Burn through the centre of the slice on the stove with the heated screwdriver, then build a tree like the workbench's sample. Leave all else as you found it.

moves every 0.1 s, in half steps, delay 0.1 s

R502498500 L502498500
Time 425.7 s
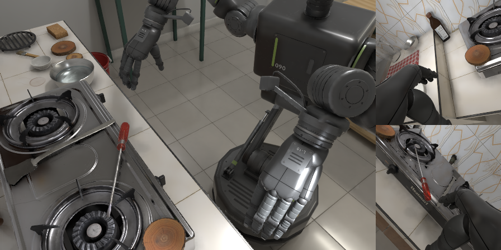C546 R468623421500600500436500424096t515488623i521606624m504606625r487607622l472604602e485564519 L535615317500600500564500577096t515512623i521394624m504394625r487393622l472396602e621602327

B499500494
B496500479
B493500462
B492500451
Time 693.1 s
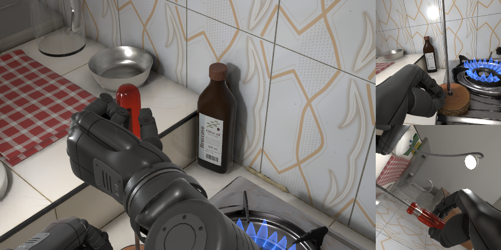C537 R488587366514503599401501514017t516531624i524563626m507563625r490543556l478541551e504600240 L478651364563576514474538411000t514458623i522449626m504450625r487449622l472447609e365624314

hold
R498500491
R497502487
R498504489
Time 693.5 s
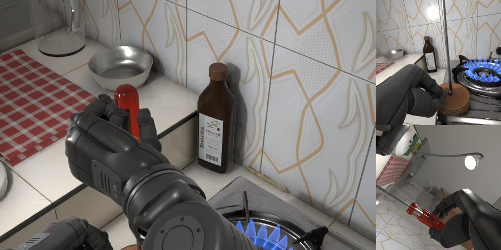C537 R487588365514503599401501514017t516531624i524563626m507563625r490543556l478541551e505601239 L478651364563576514474538411000t514458623i522449626m504450625r487449622l472447609e365624314

R499506494
R501508496
R501508496
hold
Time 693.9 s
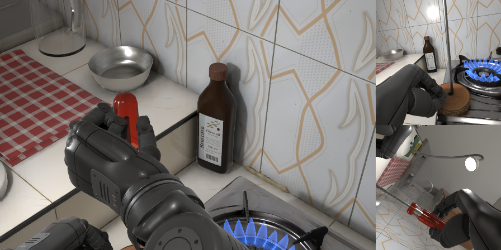C537 R487589364514503599401501514017t515531624i524563626m507563625r490543556l478541551e505602239 L478651364563576514474538411000t514458623i522449626m504450625r487449622l472447609e365624314

hold
R502504499
Li500502499
hold
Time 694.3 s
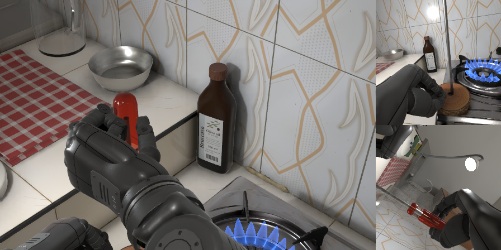C537 R487589364514503599401501514017t515531624i524563626m506563625r490543556l478541551e505602239 L478651364563576514474538411000t514458623i522449626m504450625r487449622l472447609e365624314

R500496498
R500490498
R501486496
R501486496
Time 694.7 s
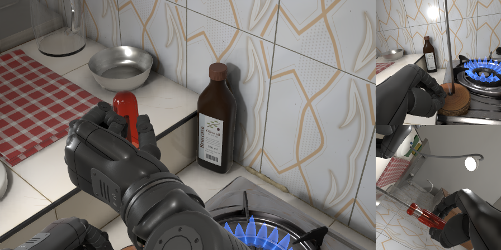C537 R487588364514503599401500514017t515531624i524563626m507563625r490543556l478541551e505601239 L478651364563576514474538411000t514458623i522449626m504450625r487449622l472447609e365624314

R501490496
hold
hold
hold
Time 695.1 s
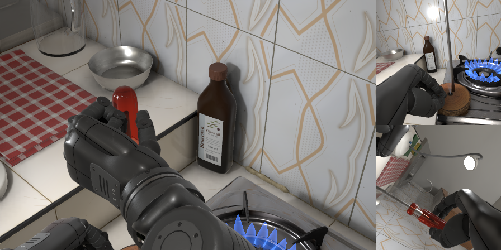C537 R487587364514503599401501514017t515531624i524563626m507563625r490543556l478541551e506601239 L478651364563576514474538411000t514458623i522449626m504450625r487449622l472447609e365624314

R492498500
R487500503 Li499503499
R487504501
R496506499
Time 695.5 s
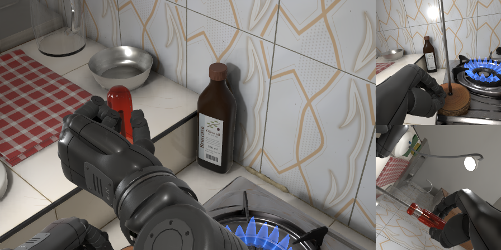C537 R486588365514503599401501514017t515531624i524563626m507563626r490543556l478541551e505601239 L478651364563576514474538411000t514458623i522449626m504450625r487449622l472447609e365624314

R501508496
R501508496t502524491m499487494
hold
hold
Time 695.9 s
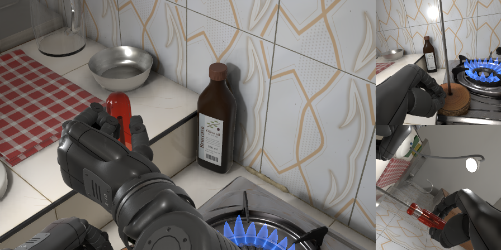C537 R485590365514503599401501514017t515531624i524563626m506563625r490543556l478541551e505602239 L478651364563576514474538411000t514458623i522449626m504450625r487449622l472447609e365624314

hold
R501502496
R501506496
R500506498
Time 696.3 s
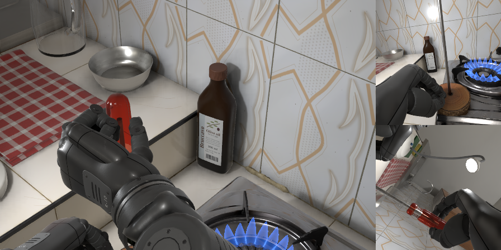C537 R485590365514503599401501514017t515531624i524563626m506563625r490543556l478541551e505602239 L478651364563576514474538411000t514458623i522449626m504450625r487449622l472447609e365624314

hold
R500504498
hold
hold
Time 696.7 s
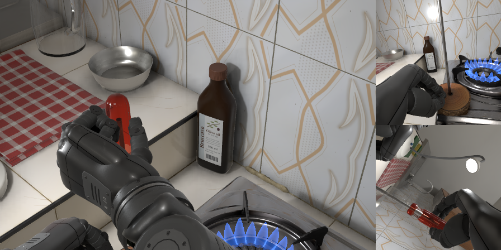C537 R485590365514503599401501514017t515531624i524563626m506563625r490543556l478541551e504603239 L478651364563576514474538411000t514458623i522449626m504450625r487449622l472447609e365624314

hold
hold
hold
hold
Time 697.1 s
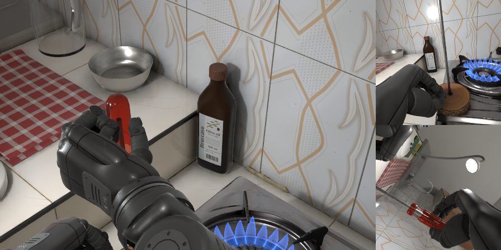C537 R485591365514503599401500514017t515531624i524563626m506563625r490543556l478541551e504603239 L478651364563576514474538411000t514458623i522449626m504450625r487449622l472447609e365624314

Rt504525491
Lt500498499
Li500502499
hold
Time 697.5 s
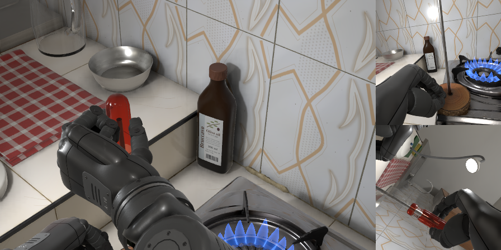C537 R485590365514503599401500514017t515531624i524563626m506563625r490543556l478541551e504603239 L478651364563576514474538411000t514458623i522449626m504450625r487449622l472447609e365624314

hold
hold
hold
hold
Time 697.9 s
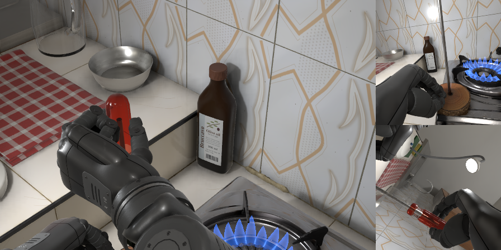C537 R485590365514503599401501514017t515531624i524563626m506563625r490543556l478541551e504603239 L478651364563576514474538411000t514458623i522449625m504450625r487449622l472447609e365624314

hold
hold
Lt501497500i499503500
hold
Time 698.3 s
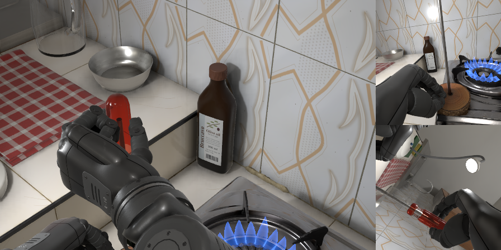C537 R485590365514503599401501514017t515531624i524563626m506563625r490543556l478541551e504603239 L478651364563576514474538411000t514458623i522449625m504450625r487449622l472447609e365624314

hold
hold
hold
hold
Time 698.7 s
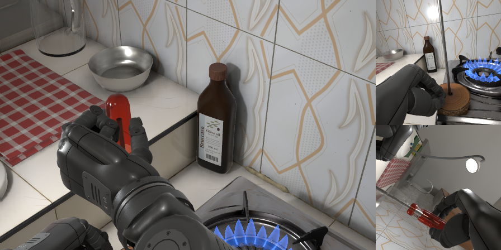C537 R485590365514503599401501514017t515531624i524563626m506563625r490543556l478541551e504603239 L478651364563576514474538411000t514458624i521449626m504450625r487449622l472447609e365624314

hold
hold
hold
hold
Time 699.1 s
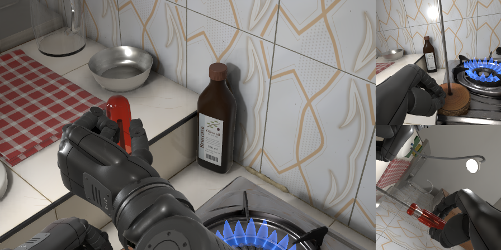C537 R485591365514503599401501514017t515531624i524563626m506563625r490543556l478541551e504603239 L478651364563576514474538411000t514458624i521449626m504450625r487449622l472447609e365624314

hold
hold
hold
hold
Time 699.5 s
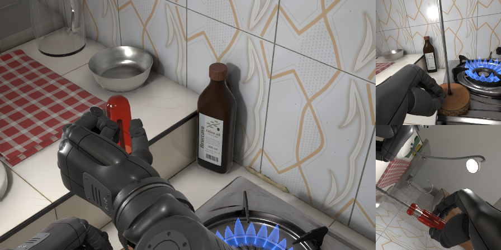C537 R485591365514503599401501514017t515531624i524563626m506563625r490543556l478541551e504603239 L478651364563576514474538411000t514458624i521449626m504450625r487449622l472447609e365624314

hold
R501502496
R501504496 Li500503499
hold
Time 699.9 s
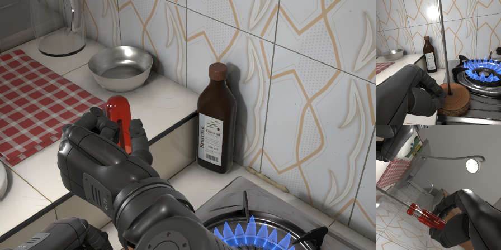C537 R485591365514503599401501514017t515531624i524563626m506563625r490543556l478541551e504603239 L478651364563576514474538411000t514458624i521449626m504450625r487449622l472447609e365624314

R502504499
hold
hold
R500504498
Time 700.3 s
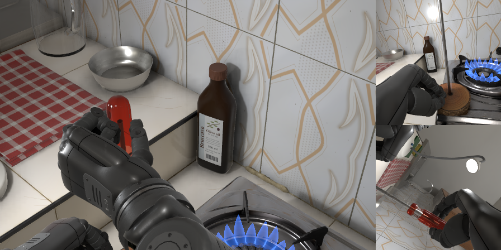C537 R485591365514503599401501514017t515531624i524563626m506563625r490543556l478541551e504603239 L478651364563576514474538411000t514458624i522449626m504450625r487449622l472447609e365624314

hold
hold
hold
hold
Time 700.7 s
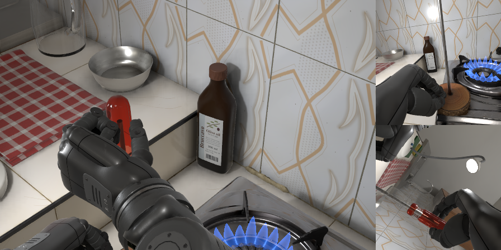C537 R485591365514503599401501514017t515531624i524563626m506563625r490543556l478541551e504603239 L478651364563576514474538411000t514458624i522449626m504450625r487449622l472447609e365624314

hold
hold
hold
hold
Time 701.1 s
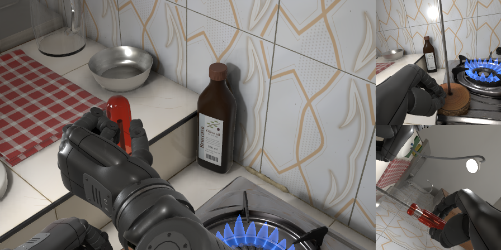C537 R485591365514503599401500514017t515531624i524563626m506563625r490543556l478541551e504603239 L478651364563576514474538411000t514458624i522449626m504450625r487449622l472447609e365624314

hold
hold
hold
hold
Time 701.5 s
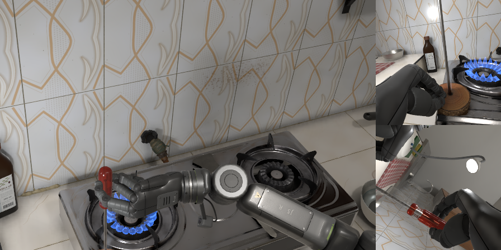C539 R481685432412503548452500412017t515531624i524563626m506563625r490543556l478541551e605698406 L480745425509576564574538444000t514458624i522449626m504450625r487449622l472447609e486719302

hold
hold
Rt505525491i498488496
hold
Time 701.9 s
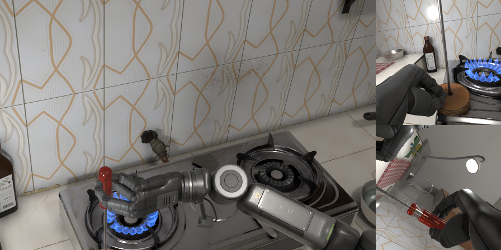C539 R481685432412503548452500412017t515531624i524563626m506563625r490543556l478541551e605698406 L480745425509576564574538444000t514458624i522449626m504450625r487449622l472447609e486719302

hold
hold
hold
hold
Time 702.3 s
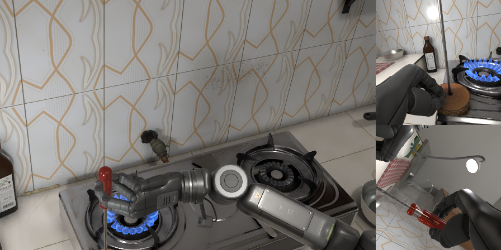C539 R481685432412503548452501412017t515531624i523563626m506563625r490543556l478541551e605698406 L480745425509576564574538444000t514458624i522449626m504450625r487449622l472447609e486719302

hold
hold
hold
hold
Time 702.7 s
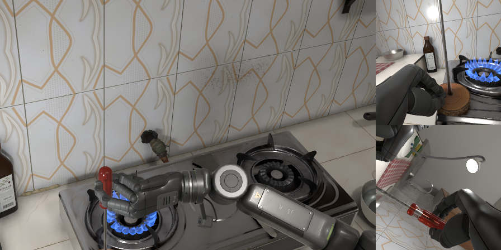C539 R481685432412503548452501412017t515531624i523563626m506563625r490543556l478541551e605698406 L480745425509576564574538444000t514458624i522449626m504450625r487449622l472447609e486719302

hold
hold
hold
hold
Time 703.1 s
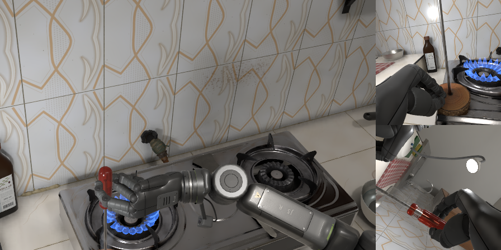C539 R481685432412503548452501412017t515531624i523563626m506563625r490543556l478541551e606698406 L480745425509576564574538444000t514458624i522449626m504450625r487449622l472447609e486719302

hold
hold
hold
hold
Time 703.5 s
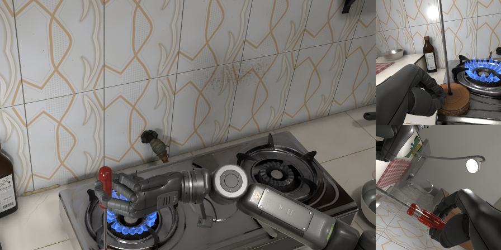C539 R481685432412503548452501412017t515531624i523563626m506563625r490543556l478541551e606698406 L480745425509576564574538444000t514458624i522449626m504450625r487449622l472447609e486719302

hold
hold
hold
hold
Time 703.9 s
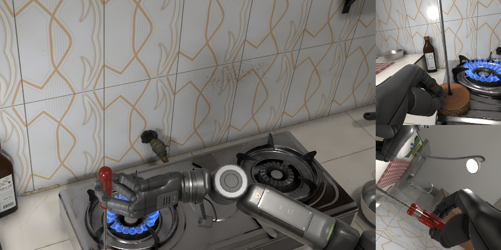C539 R481685432412503548452501412017t515531624i523563626m506563625r490543556l478541551e606698406 L480745425509576564574538444000t514458624i522449626m504450625r487449622l472447609e486719302

hold
hold
hold
hold
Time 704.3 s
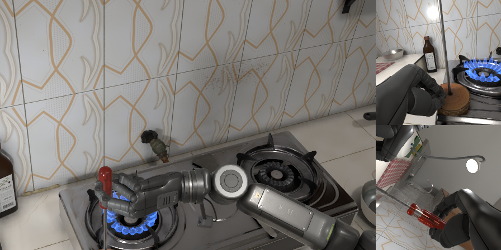C539 R481685432412503548452501412017t515531624i523563626m506563625r490543556l478541551e606698406 L480745425509576564574538444000t514458624i522449626m504450625r487449622l472447609e486719302

hold
hold
hold
hold
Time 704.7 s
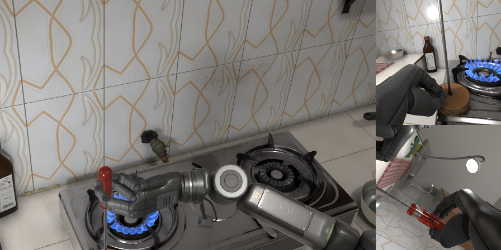C539 R481685432412503548452501412017t515531624i523563626m506563625r490543556l478541551e606698406 L480745425509576564574538444000t514458624i522449626m504450625r487449622l472447609e486719302

hold
hold
hold
hold
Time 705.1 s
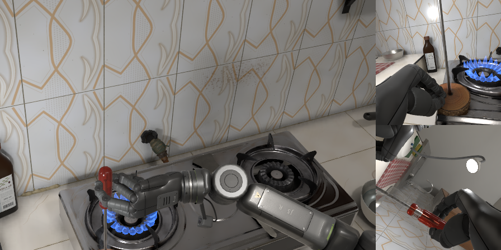C539 R481685432412503548452501412017t515531624i523563626m506563625r490543556l478541551e606698406 L480745425509576564574538444000t514458624i522449626m504450625r487449622l472447609e486719302

hold
R502496500
R502488500
R504482499
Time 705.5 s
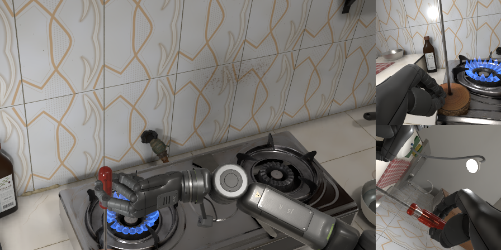C539 R481685433412503548452501412017t516531624i523563626m506563625r490543556l478541551e605697406 L479745426510576564574538444000t514458624i522449626m504450625r487449622l472447609e486719302

R504474501
R510470517500504500500
R515468536498508500500
R522478560498518500500t501525490i499487496m499489496
